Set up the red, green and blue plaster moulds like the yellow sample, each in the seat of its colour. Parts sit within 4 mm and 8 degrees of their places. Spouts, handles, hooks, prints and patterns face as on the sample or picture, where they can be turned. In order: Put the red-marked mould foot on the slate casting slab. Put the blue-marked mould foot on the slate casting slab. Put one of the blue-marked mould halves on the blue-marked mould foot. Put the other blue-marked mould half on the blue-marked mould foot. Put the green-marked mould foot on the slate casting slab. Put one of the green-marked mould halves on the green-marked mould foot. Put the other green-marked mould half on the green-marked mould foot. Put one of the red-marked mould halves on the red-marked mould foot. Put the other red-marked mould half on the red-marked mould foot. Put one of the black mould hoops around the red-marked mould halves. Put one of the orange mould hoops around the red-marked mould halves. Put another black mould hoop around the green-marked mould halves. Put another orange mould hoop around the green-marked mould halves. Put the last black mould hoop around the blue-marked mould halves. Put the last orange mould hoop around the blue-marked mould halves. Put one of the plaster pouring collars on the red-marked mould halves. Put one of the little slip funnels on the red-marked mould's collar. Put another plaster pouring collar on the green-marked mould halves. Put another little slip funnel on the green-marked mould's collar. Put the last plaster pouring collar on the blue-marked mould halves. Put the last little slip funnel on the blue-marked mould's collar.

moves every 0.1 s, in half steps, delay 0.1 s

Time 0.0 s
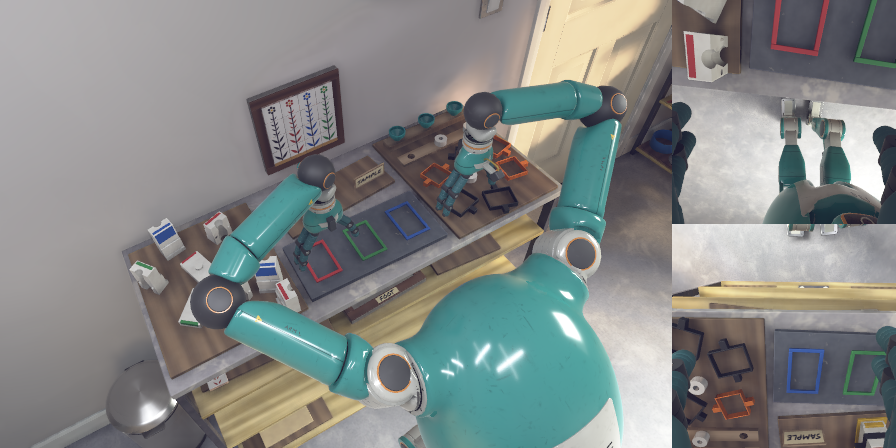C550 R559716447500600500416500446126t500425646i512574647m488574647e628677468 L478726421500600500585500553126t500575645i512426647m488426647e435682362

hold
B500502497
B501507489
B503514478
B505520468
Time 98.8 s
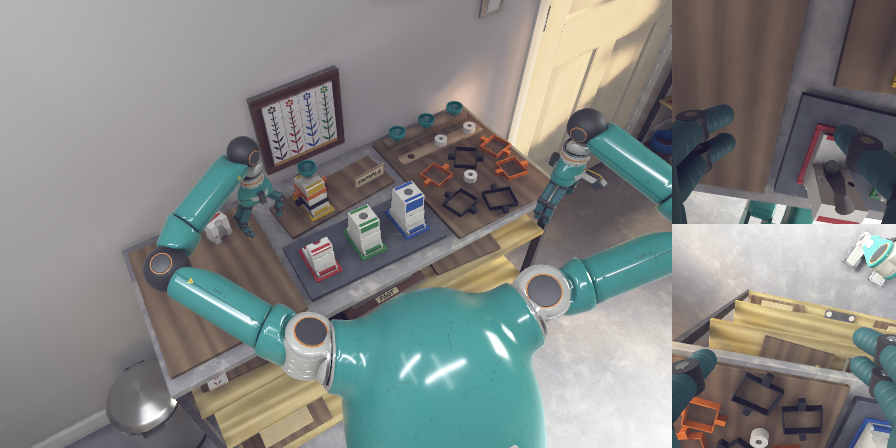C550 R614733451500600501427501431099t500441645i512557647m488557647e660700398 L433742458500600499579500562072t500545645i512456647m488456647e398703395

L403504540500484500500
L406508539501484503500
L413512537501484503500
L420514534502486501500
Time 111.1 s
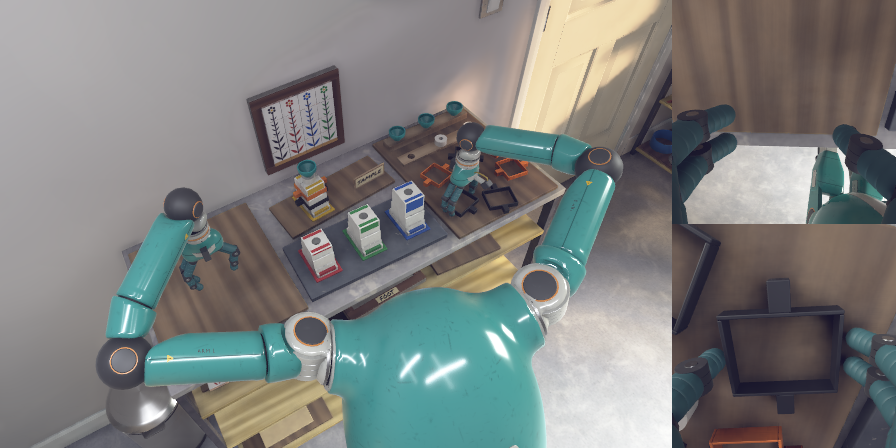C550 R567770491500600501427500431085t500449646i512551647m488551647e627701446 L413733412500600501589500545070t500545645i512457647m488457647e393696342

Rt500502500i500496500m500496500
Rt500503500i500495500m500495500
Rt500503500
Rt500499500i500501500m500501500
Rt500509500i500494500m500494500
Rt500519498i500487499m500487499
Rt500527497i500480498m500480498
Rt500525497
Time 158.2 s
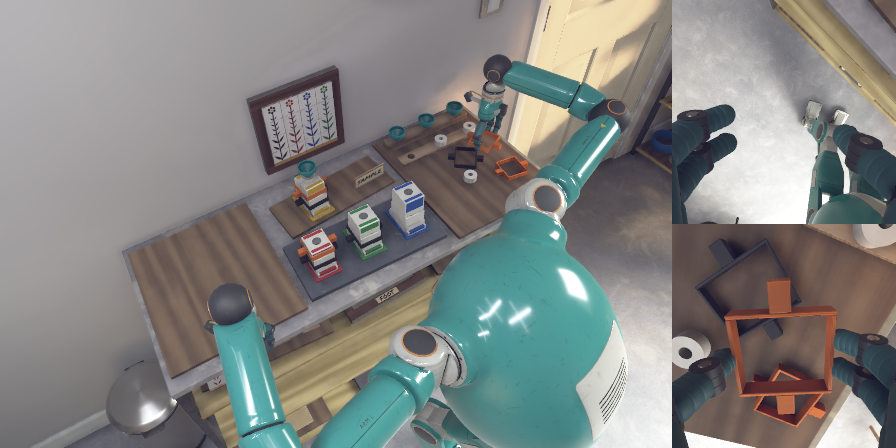C550 R587752534501600500558500582066t500457645i512541647m488541647e650707497 L443733356499600500541500591070t500545645i512457647m488457647e471696290

R419464434500472500500
R417468433497470501500
R417472433497470501500
R419472434500472500500
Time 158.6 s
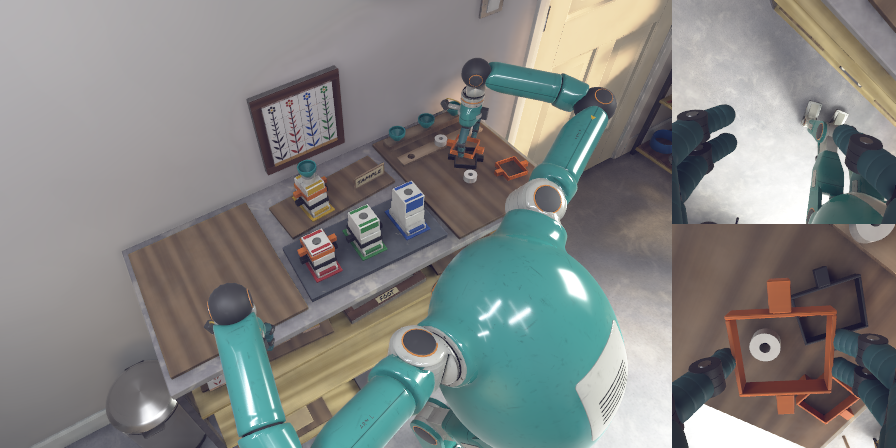C550 R569745519501600500539500592066t500457645i512541647m488541647e640701503 L443733356499600500541500591070t500545645i512457647m488457647e471696290

R417470433500472500500
R417470433497472501500
R417472433497472501500e426450519
R419472434499472502500e421448513
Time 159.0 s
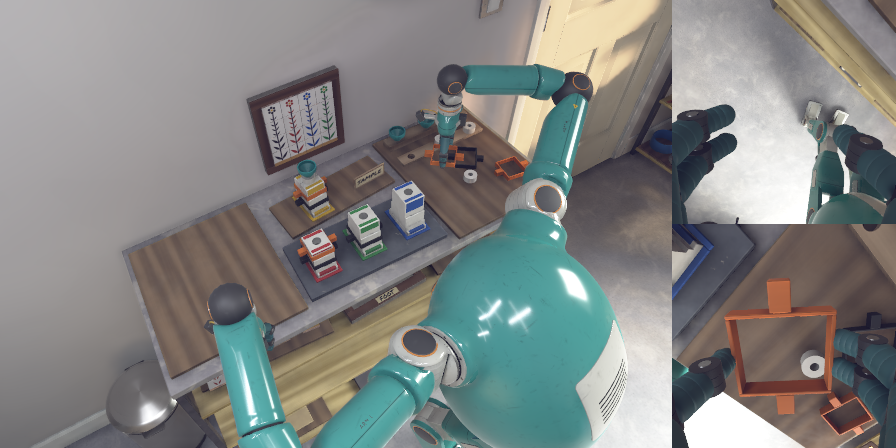C550 R554739507501600500521500598066t500457645i512541647m488541647e629695508 L443733356499600500541500591070t500545645i512457647m488457647e471696290

R419468434499472502500e416452509
R419472434498472499500e409456504
R417470435500470500500e408454497
R417470435499470502500e406458491
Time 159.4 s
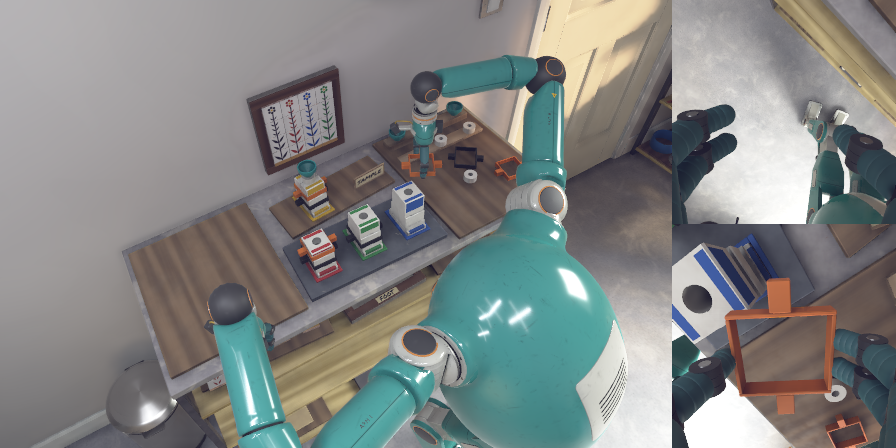C550 R537733492501600501500499600066t500457645i512541647m488541647e611684509 L443733356499600500541500591070t500545645i512457647m488457647e471696290

R417472433499472502500e408462485
R417476433499472502500e405466480
R419480434499472502500
R424490438500474500500
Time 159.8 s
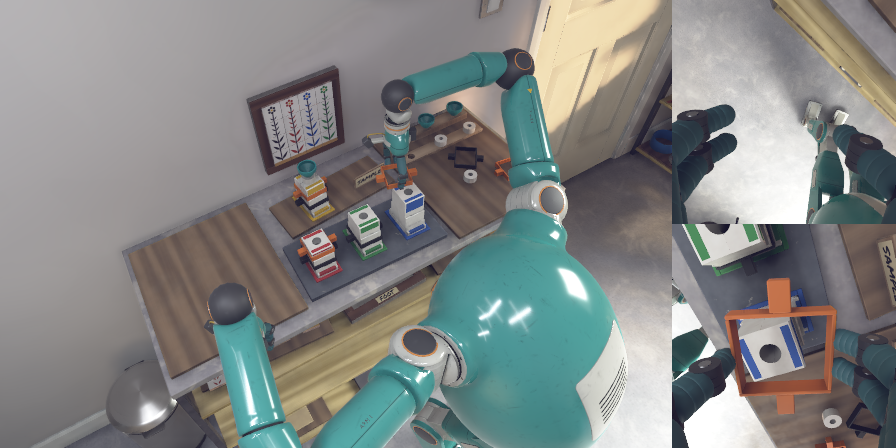C550 R519727478500600501478499598066t500457645i512541647m488541647e590676506 L443733356499600500541500591070t500545645i512457647m488457647e471696290

R431498444500476500500
R441508452499478502500
R451518459499482502500e446498479
R461532467500484500500e455502482
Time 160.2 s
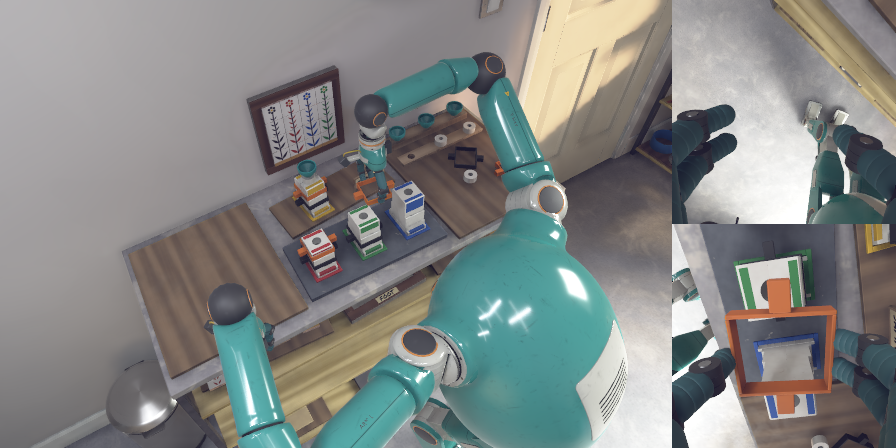C550 R505728466500600501462499592066t500457645i512541647m488541647e572673501 L443733356499600500541500591070t500545645i512457647m488457647e471696290

R471540475500486500500
R482548485
R490548492499498502500
R497538497
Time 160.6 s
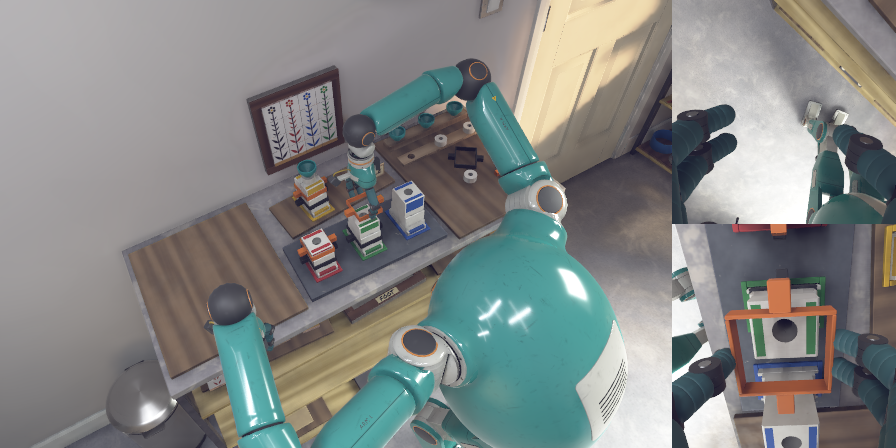C550 R499736462501600501455500589066t500457645i512541647m488541647e564675498 L443733356499600500541500591070t500545645i512457647m488457647e471696290

R500526500
R500514500
hold
hold
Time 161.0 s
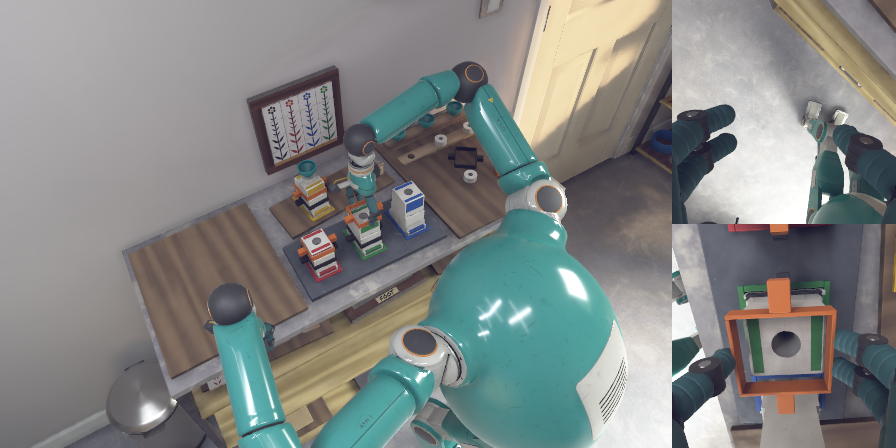C550 R499741461500600501455500589066t500457645i512541647m488541647e562678499 L443733356499600500541500591070t500545645i512457647m488457647e471696290

hold
R499502504
R498506506502498501500
R499508504
R500506500
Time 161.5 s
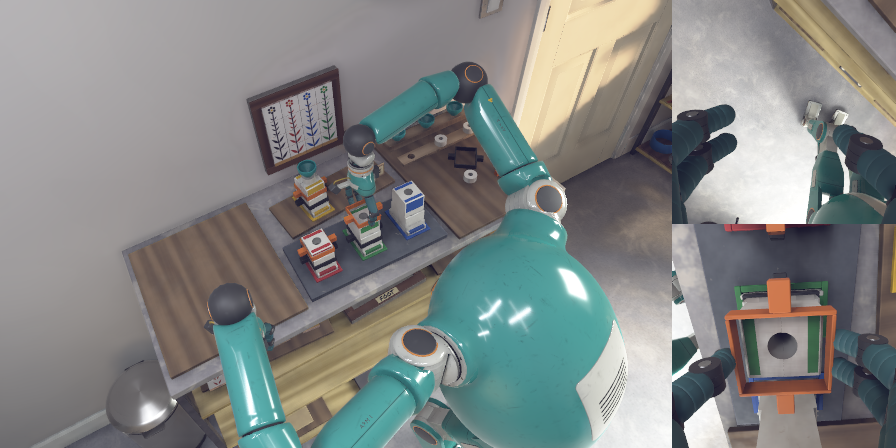C550 R499742462500600501454499589066t500457645i512541647m488541647e562678500 L443733356499600500541500591070t500545645i512457647m488457647e471696290

R500506500
R500508500
R500510500
R500514500
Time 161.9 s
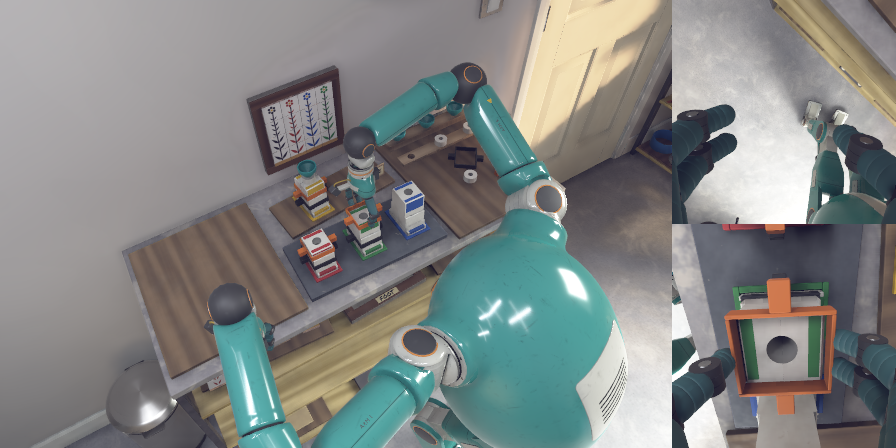C550 R498744462500600501454499589066t500457645i512541647m488541647e562679500 L443733356499600500541500591070t500545645i512457647m488457647e471696290

R502522501
R502528501
R501532503
R501534503
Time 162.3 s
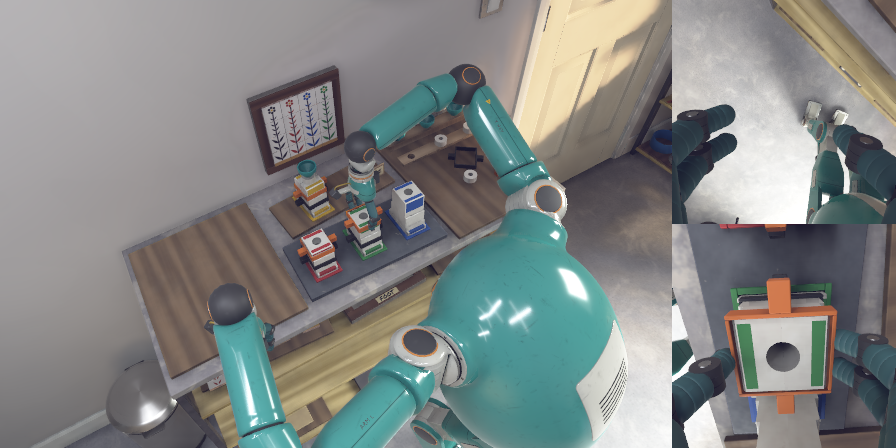C550 R499747462499600501454499589066t500457645i512541647m488541647e562680500 L443733356499600500541500591070t500545645i512457647m488457647e471696290

R502534501e493510502
R502532501e494506500
R501528503
R501522503
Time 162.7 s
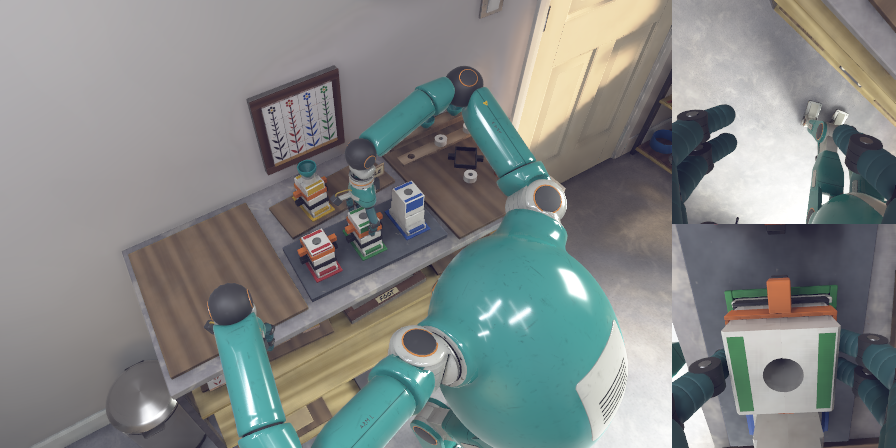C550 R499752462499600501454499589066t500457645i512541647m488541647e561681501 L443733356499600500541500591070t500545645i512457647m488457647e471696290

R501516503
hold
R501508503
R501500503
R502500501
R500500500
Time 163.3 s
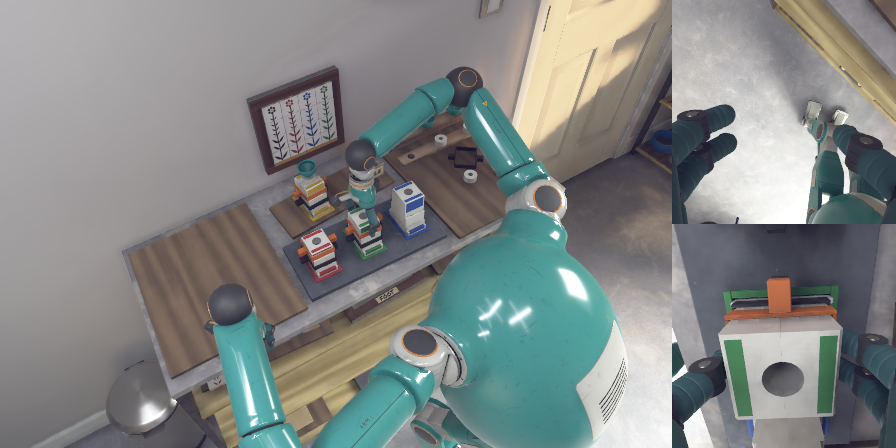C550 R499753462500600501454499589066t500457645i512541647m488541647e560682501 L443733356499600500541500591070t500545645i512457647m488457647e471696290

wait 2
Rt500513499i500489499m500489499
Rt500501500i500500501m500499500
Rt500499500i500501500m500501500
Rt500498500i500503500m500503500
Rt500497500i500503500m500504500
Rt500493500i500508500m500508500
Rt500487500i500512500m500512500
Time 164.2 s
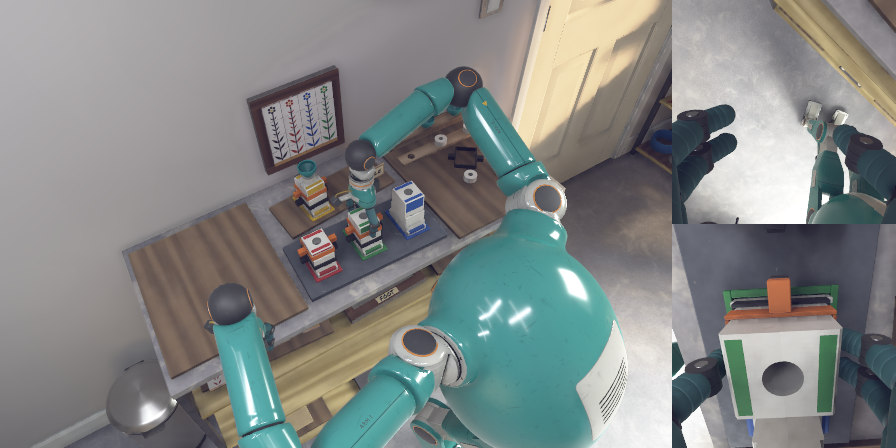C550 R499753462500600501454499589074t500454645i512544647m488545647e560682501 L443733356499600500541500591070t500545645i512457647m488457647e471696290

Rt500490500
hold
hold
hold
hold
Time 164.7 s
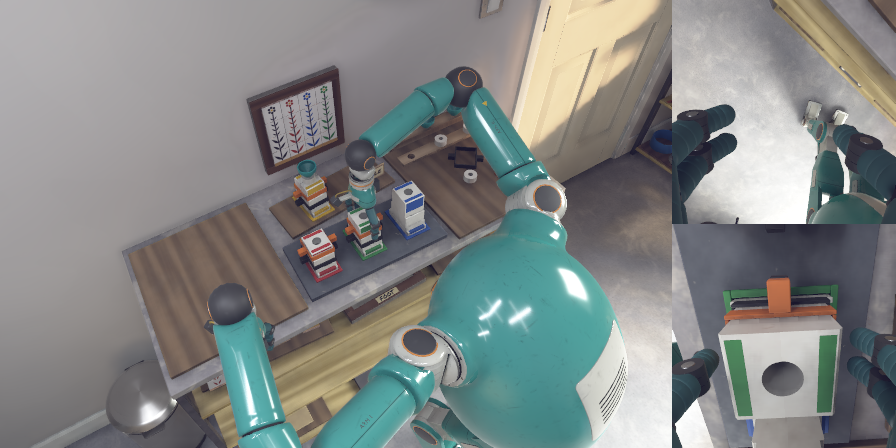C550 R499753462500600501454499589095t500443646i512555647m488555647e560682501 L443733356499600500541500591070t500545645i512457647m488457647e471696290

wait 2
R500486500
R500460500
R501440503
R504436506
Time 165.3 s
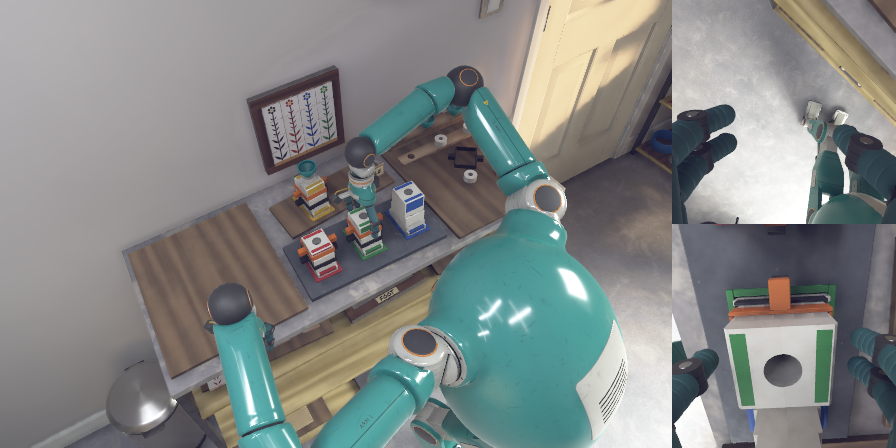C550 R499749462500600501454499589095t500443645i512555647m488555647e561681501 L443733356499600500541500591070t500545645i512457647m488457647e471696290

R511442510500504500500e521476495
R519450517500506500500e528478499
R527460526500508500500e538486507
R537468534498510499500e546492514
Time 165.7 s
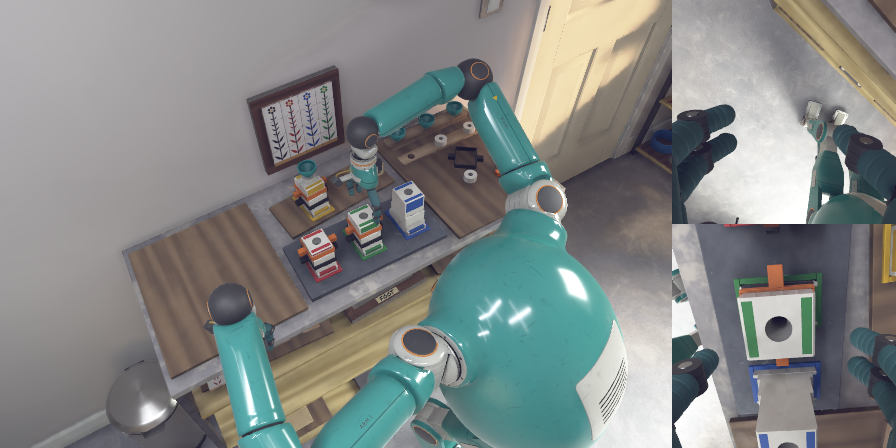C550 R501737464500600501456499590095t500443645i512555647m488555647e566676500 L443733356499600500541500591070t500545645i512457647m488457647e471696290

R546478544499512497500
R554486551500512500500
R566498559500514500500
R572504567501516498500
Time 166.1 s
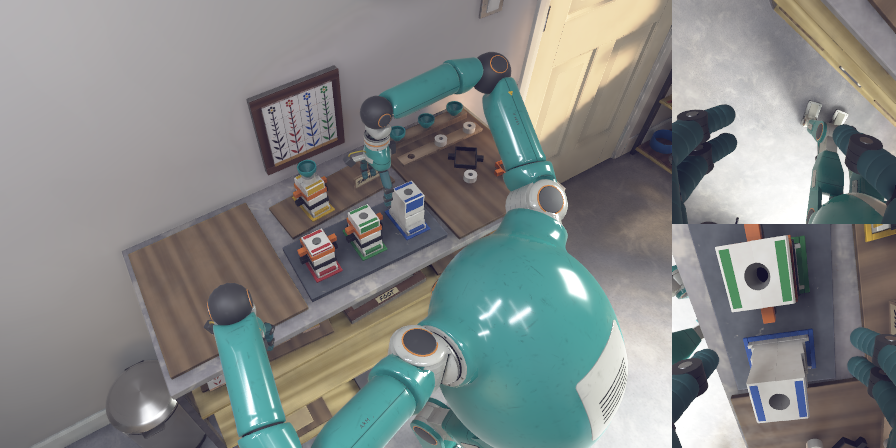C550 R510731473500600501463499593095t500443645i512555647m488555647e578675504 L443733356499600500541500591070t500545645i512457647m488457647e471696290

R577512571501518498500
R578518574500518500500e596526516
R579522572500518500500
R579522572501518498500
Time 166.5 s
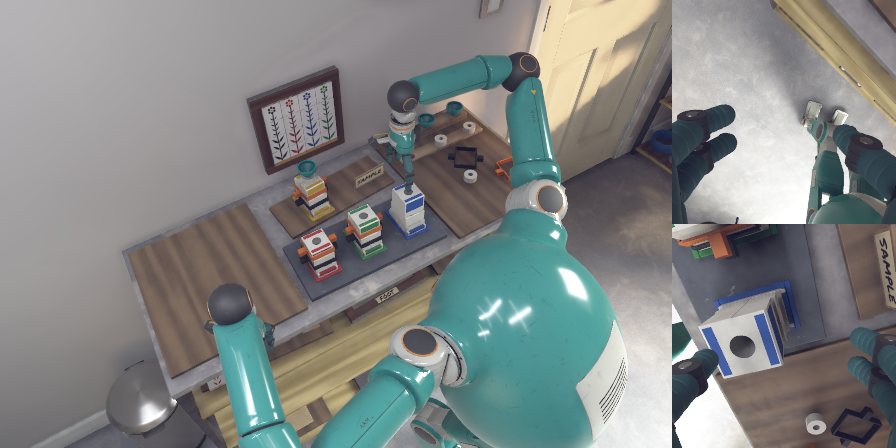C550 R527734488500600500476499597095t500443645i512555647m488555647e598681509 L443733356499600500541500591070t500545645i512457647m488457647e471696290

R580522574501518498500
R580522574501516498500
R579522572500516500500
R579522572500518500500
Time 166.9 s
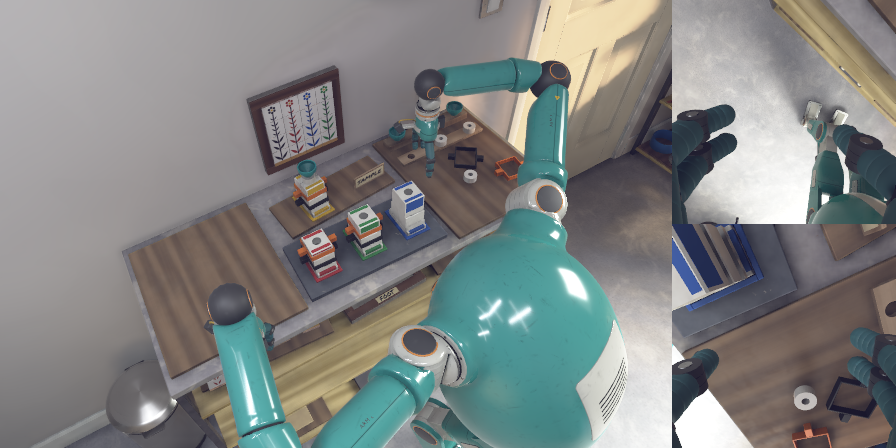C550 R544738504500600500488500599095t500443645i512555647m488555647e617689510 L443733356499600500541500591070t500545645i512457647m488457647e471696290

R577524571500518500500
R577528571501518498500
R575532571501518498500
R571536565501516498500
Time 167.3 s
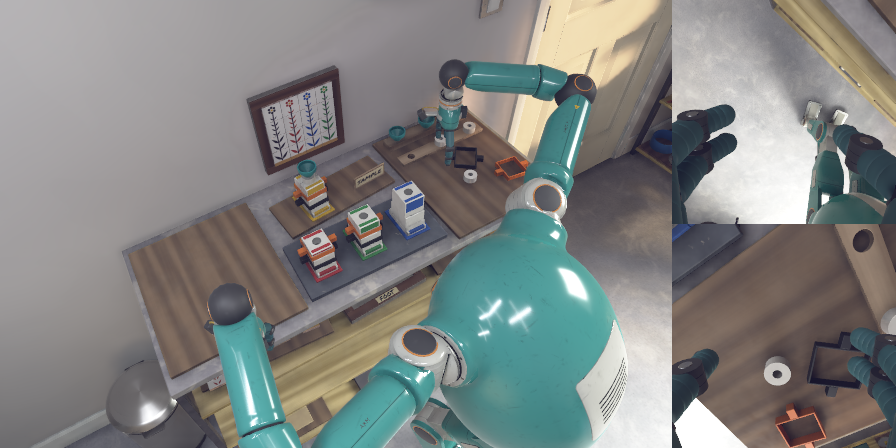C550 R560744519500600500502500600095t500443645i512555647m488555647e633697506 L443733356499600500541500591070t500545645i512457647m488457647e471696290

R562540558500514500500
R553544548500514500500e531522485
R542548538502512501500
R532550530503510499500
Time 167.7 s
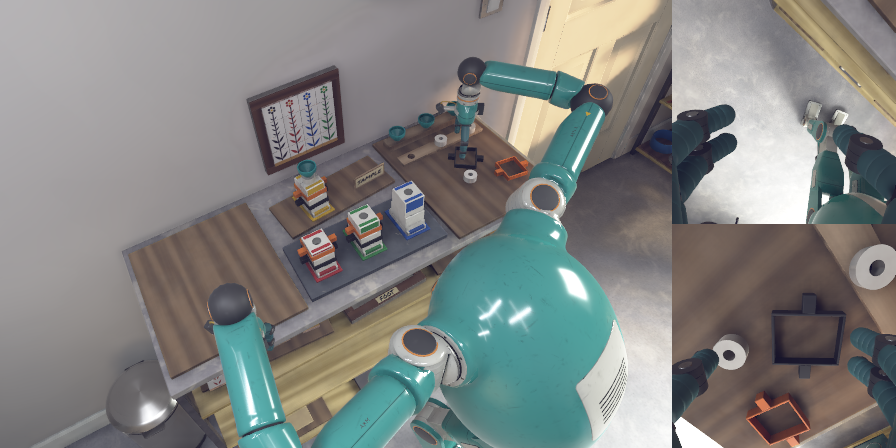C550 R574752532500600499513501599096t500443645i512555647m488555647e641702502 L443733356499600500541500591070t500545645i512457647m488457647e471696290

R521550520
R511548510500502500500
R505534504
R502516501
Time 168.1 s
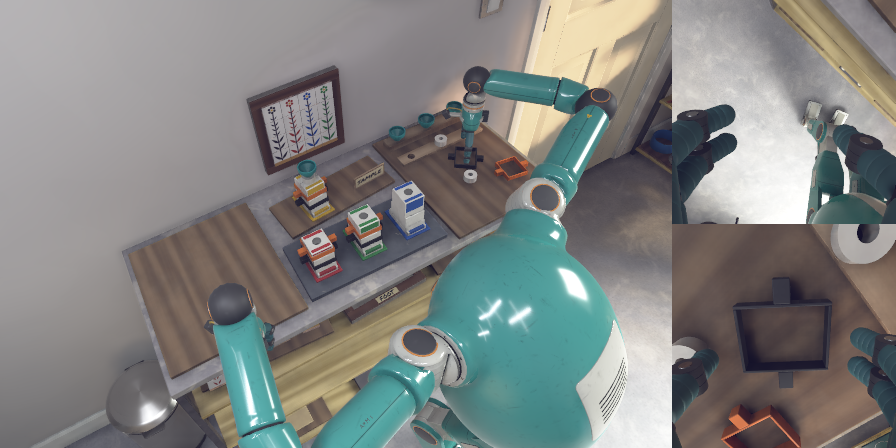C550 R579763537500600499518501598096t500443645i512555647m488555647e644704501 L443733356499600500541500591070t500545645i512457647m488457647e471696290

hold
hold
hold
hold
R498512499
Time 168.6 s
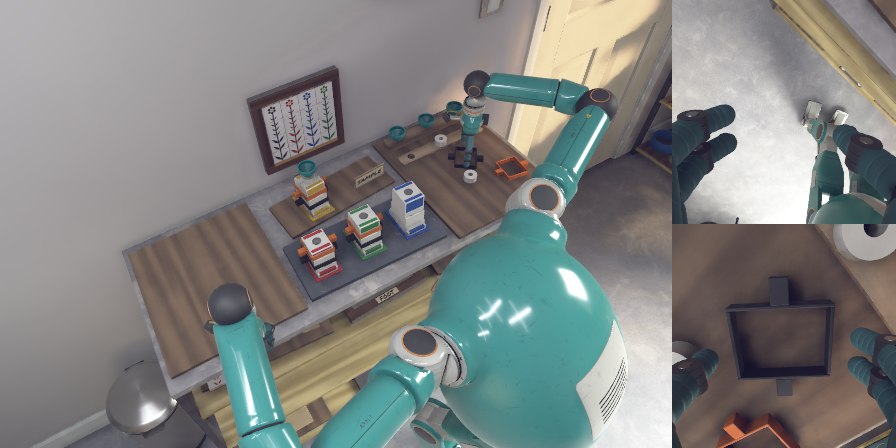C550 R579765537500600500518500598096t500443645i512555647m488555647e644704501 L443733356499600500541500591070t500545645i512457647m488457647e471696290

R499524497
R499526497
R500520500502500501500
hold
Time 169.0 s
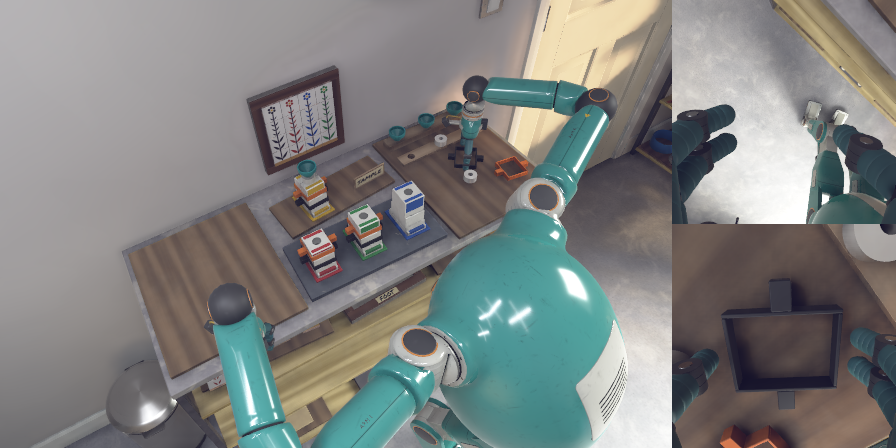C550 R579769536500600500518500598096t500443645i512555647m488555647e644704501 L443733356499600500541500591070t500545645i512457647m488457647e471696290

hold
R500500500
hold
Rt500506500i500497500m500496500
Rt500507500i500496500
Rm500495500
Rt500502500i500496500m500495500
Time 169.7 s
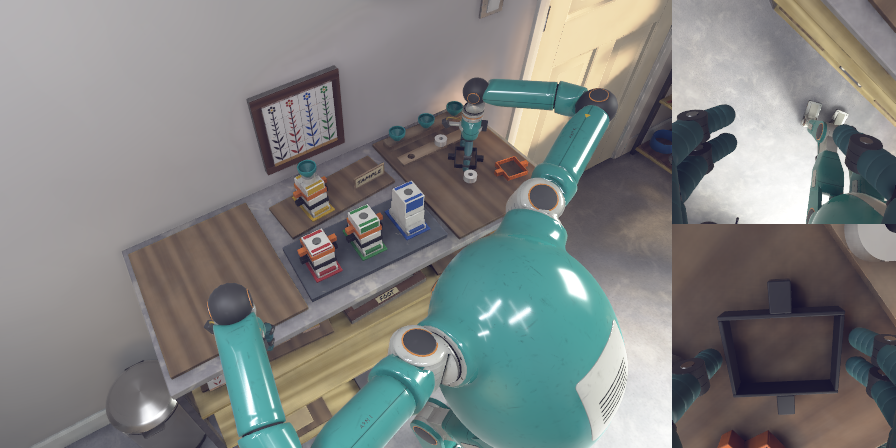C550 R579770536500600500518500598089t500447645i512554647m488553647e644704501 L443733356499600500541500591070t500545645i512457647m488457647e471696290

Rt500501500i500496500m500495500
Ri500496500m500495500
Rt500502500i500496500m500495500
Rt500503500i500496500m500495500
Rt500499500i500496500m500501500
Ri500496500m500501500
Rt500505500i500497500m500496500
Rt500517499i500491499m500488499
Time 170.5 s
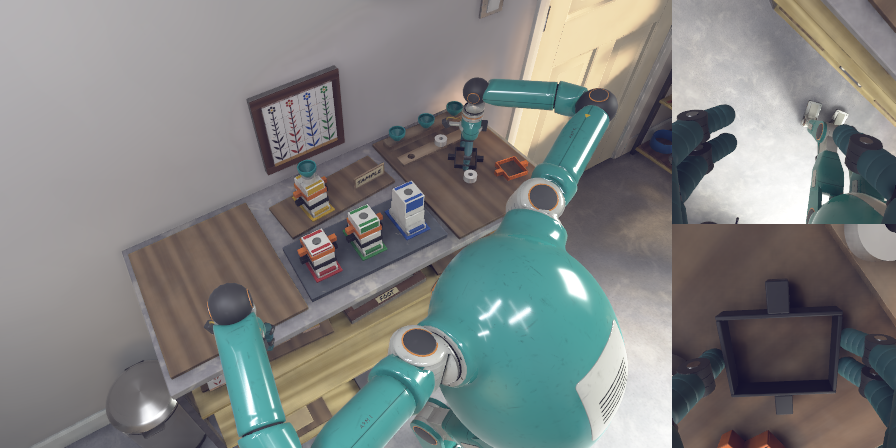C550 R579770536500600500518500598080t500449645i512546647m488546647e644704501 L443733356499600500541500591070t500545645i512457647m488457647e471696290

Rt500526497i500484498m500481498
Rt500527497i500481498m500480498
Rt500528497i500479498m500478498
hold
R500496500
R498486499
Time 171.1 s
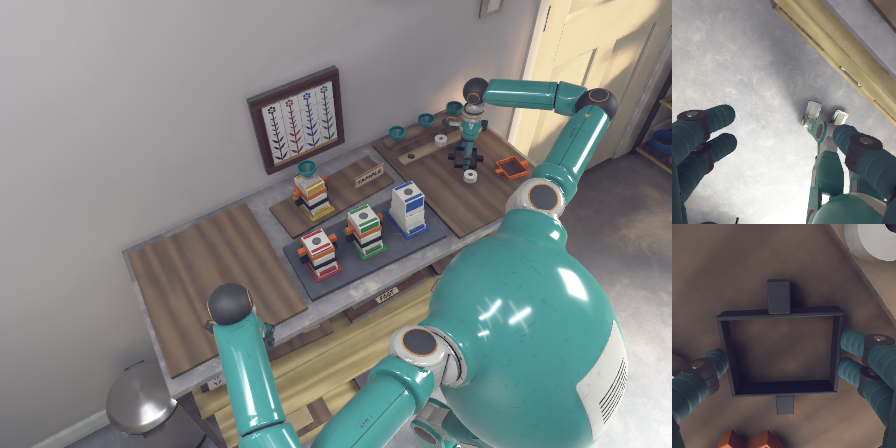C550 R579770536500600500518500598077t500452645i512545647m488545646e644704501 L443733356499600500541500591070t500545645i512457647m488457647e471696290

R495476496
R488466485500498500500
R478456473500494500500
R464448458498488499500
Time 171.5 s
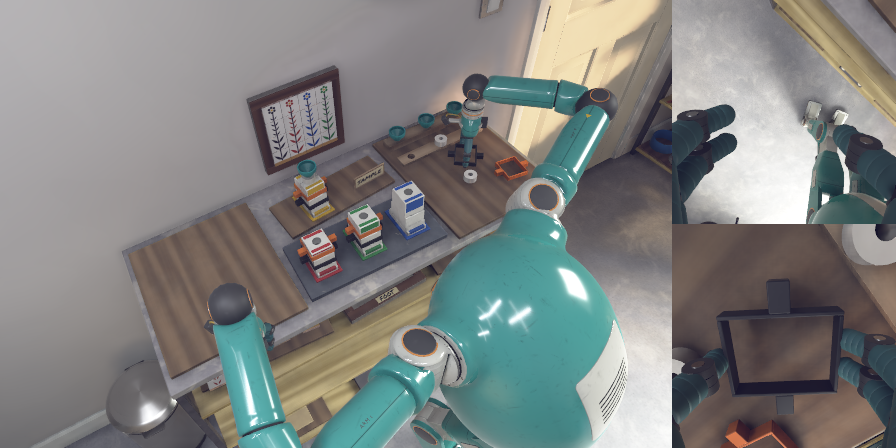C550 R578765535500600501517500598077t500452645i512545647m488545646e644703501 L443733356499600500541500591070t500545645i512457647m488457647e471696290

R451446445498480499500
R445446434500476500500
R440446430500476500500
R438450428500476500500
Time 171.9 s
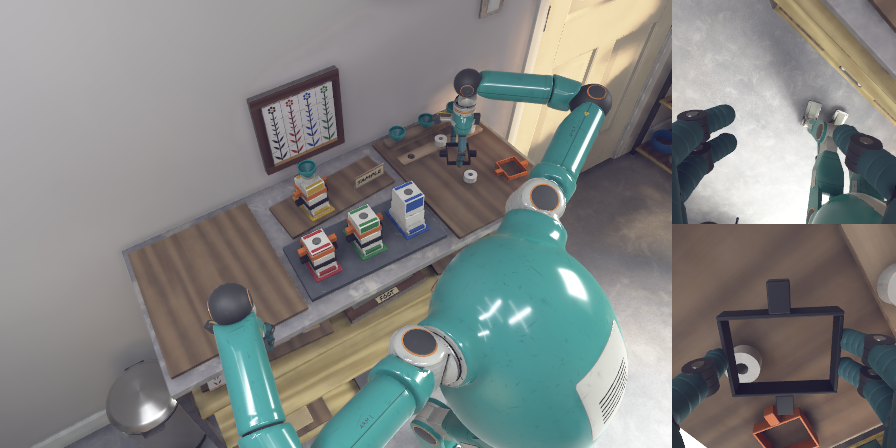C550 R568754524500600501505499600077t500452645i512545647m488545646e640701503 L443733356499600500541500591070t500545645i512457647m488457647e471696290

R438452428498474499500
R438452428498474499500
R436454427498476499500e437460516
R436456427499476502500e437454510
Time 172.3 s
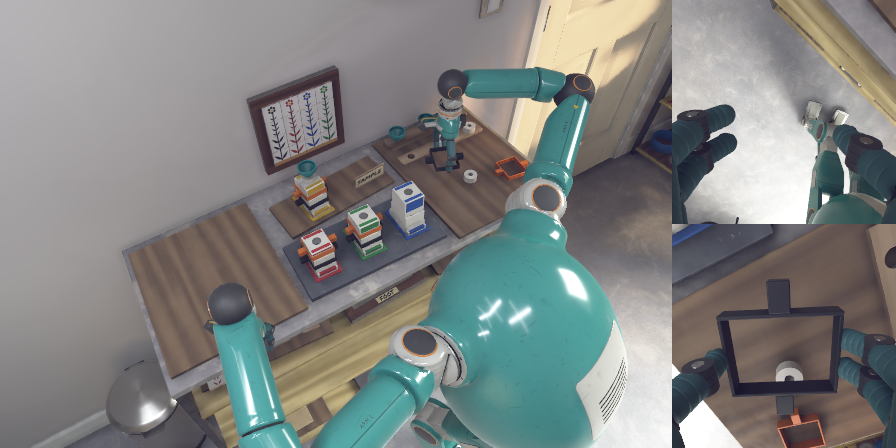C550 R554742507500600501483499599077t500452645i512545647m488545646e625693509 L443733356499600500541500591070t500545645i512457647m488457647e471696290

R437456425499476502500
R440462428498476499500
R441468433500478500500
R445476439500480500500
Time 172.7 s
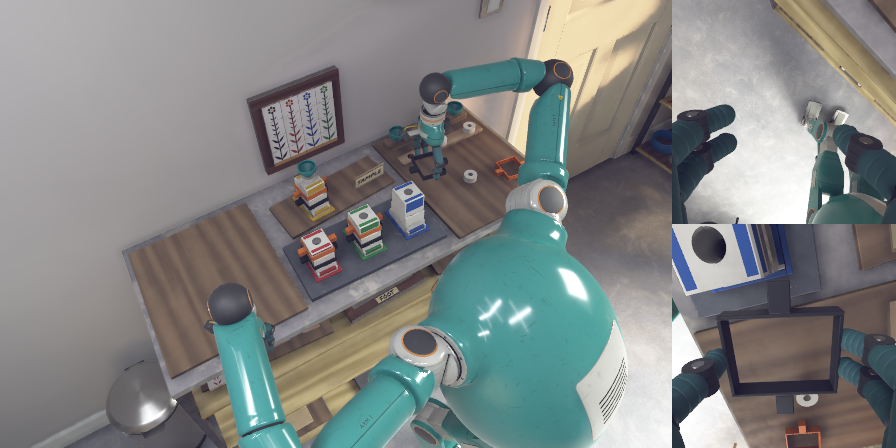C550 R542734493500600501468500595077t500452645i512545647m488545646e614686510 L443733356499600500541500591070t500545645i512457647m488457647e471696290

R453484446499482502500e443470493
R463496455497488501500e456476491
R470508464498492499500
R479520476500496500500
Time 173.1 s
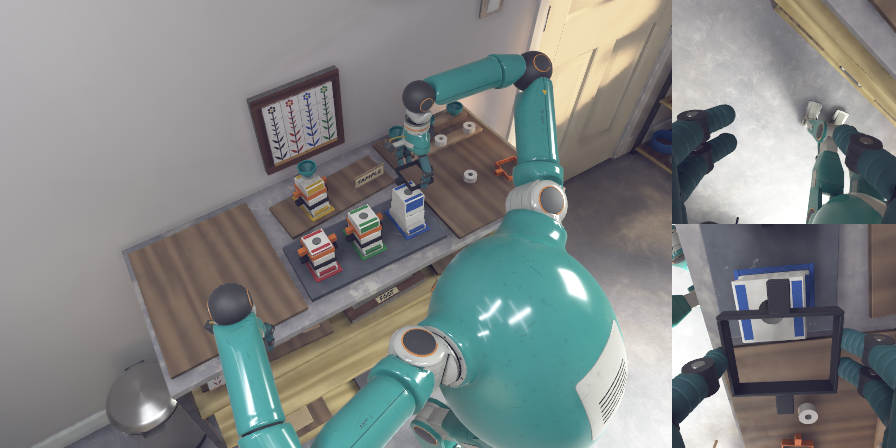C550 R532731481500600501456500590077t500452645i512545647m488545646e601679508 L443733356499600500541500591070t500545645i512457647m488457647e471696290

R488528485
R496530494
R500524500
R500514500
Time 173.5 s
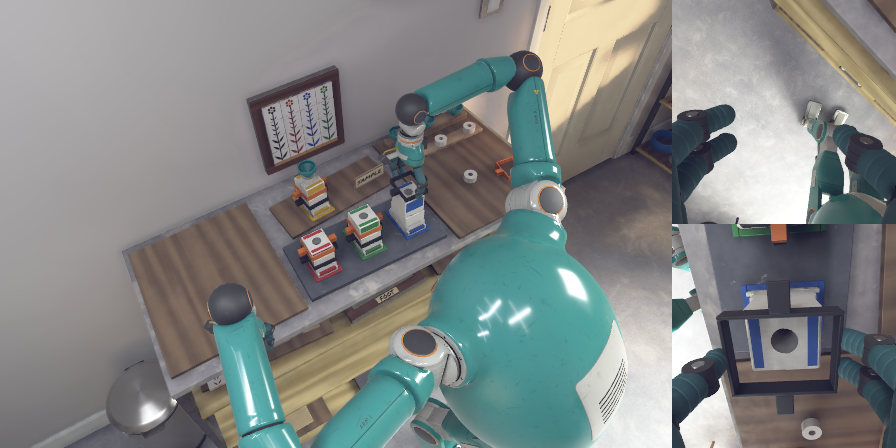C550 R529736477500600501455499589077t500452645i512545647m488545646e596679508 L443733356499600500541500591070t500545645i512457647m488457647e471696290

hold
hold
hold
R501504503500498500500
R501506504
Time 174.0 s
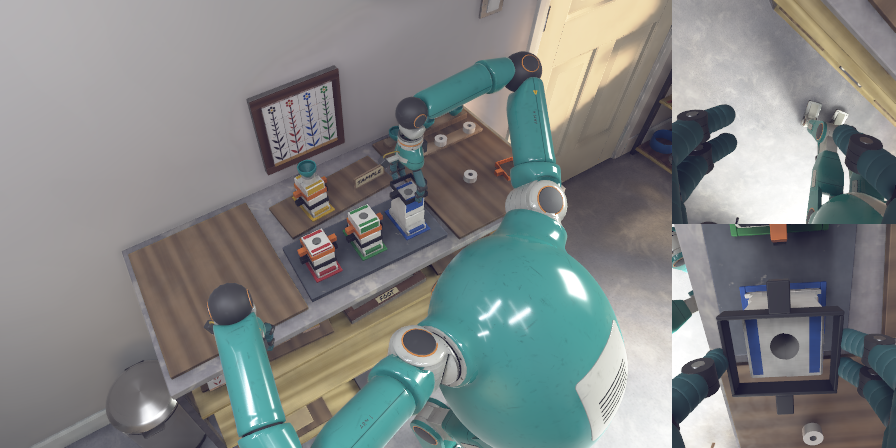C550 R529738477500600501455500589077t500452645i512545647m488545646e596680509 L443733356499600500541500591070t500545645i512457647m488457647e471696290

R501508503500498500500
R500506500
R500506500
R500508500
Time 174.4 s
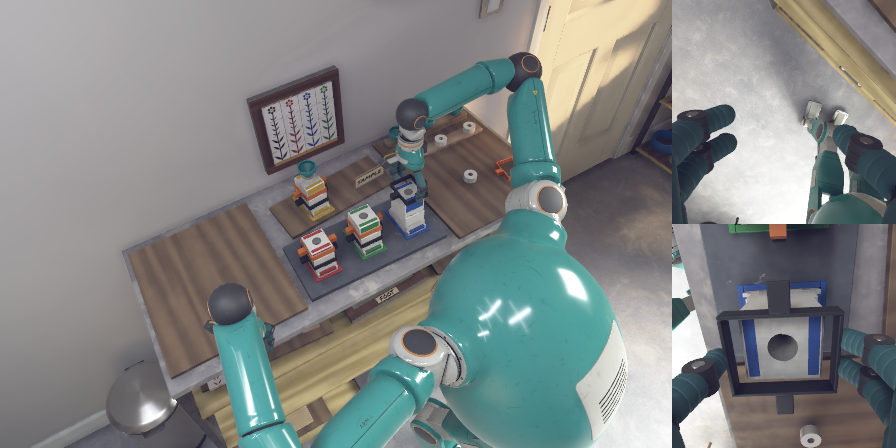C550 R529739477500600501453500588077t500452645i512545647m488545646e596680509 L443733356499600500541500591070t500545645i512457647m488457647e471696290

R500512500
R500514500
R500522500
R500530500
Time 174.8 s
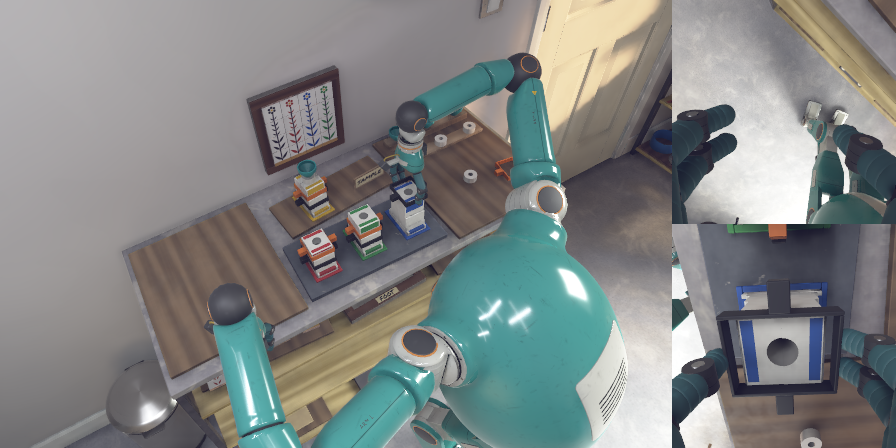C550 R529741477500600501453499589077t500452645i512545647m488545646e596681509 L443733356499600500541500591070t500545645i512457647m488457647e471696290

R502536501
R502540501
R501542503
R502544501e492508504
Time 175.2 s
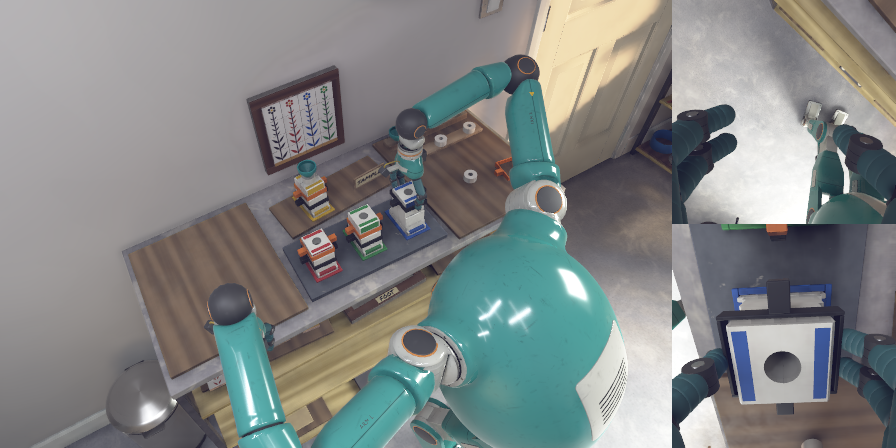C550 R529747477500600501454499589077t500452645i512545647m488545646e595683510 L443733356499600500541500591070t500545645i512457647m488457647e471696290

R502544501
R502542501
R502540501
R502534501
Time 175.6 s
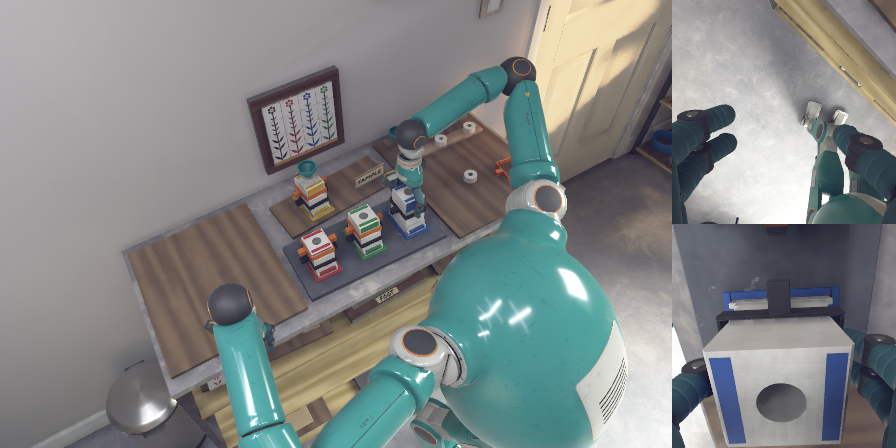C550 R529755477500600501454499589077t500452645i512545646m488545646e594685511 L443733356499600500541500591070t500545645i512457647m488457647e471696290

R502530501
R501524503
R502516501
hold
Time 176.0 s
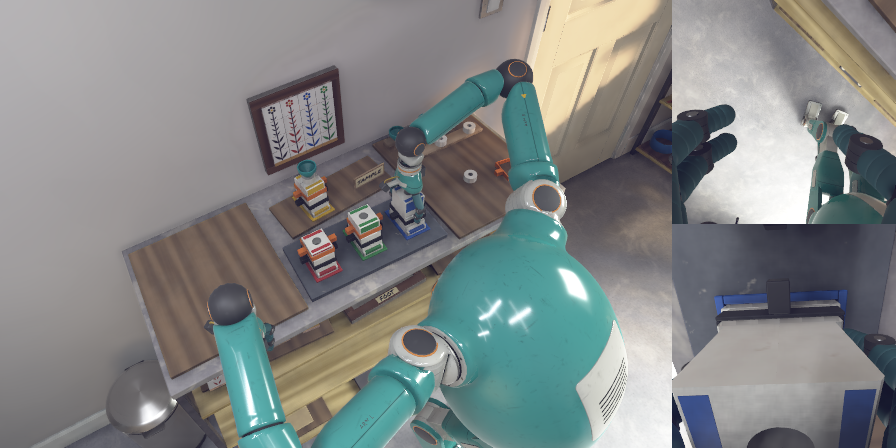C550 R529760477500600500453500589077t500452645i512545647m488545647e593687512 L443733356499600500541500591070t500545645i512457647m488457647e471696290

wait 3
Rt500514499i500489499m500489499
Rt500501500i500500501m500500501
Rt500499500i500501500m500502500
R499504502t500498500i500503500m500503500
Rt500498500i500503500
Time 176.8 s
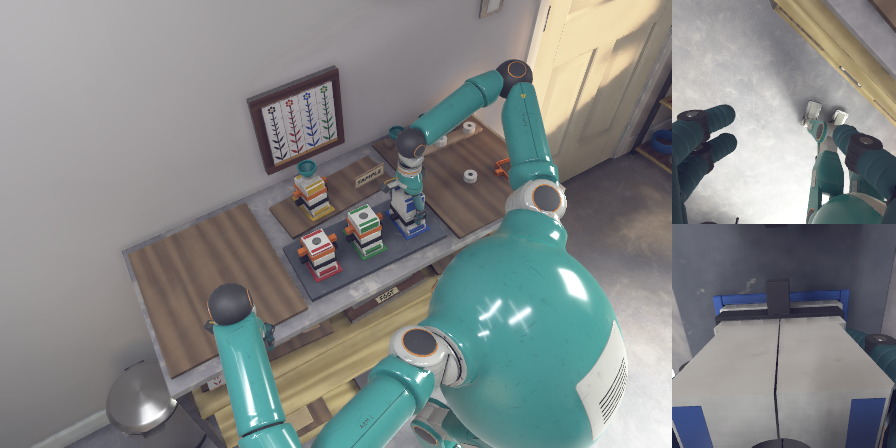C550 R529760477500600501453499589080t500450645i512547647m488547647e593687512 L443733356499600500541500591070t500545645i512457647m488457647e471696290

Ri500502500m500502500
Rt500499500
Rt500499500
R500496500
R501490498
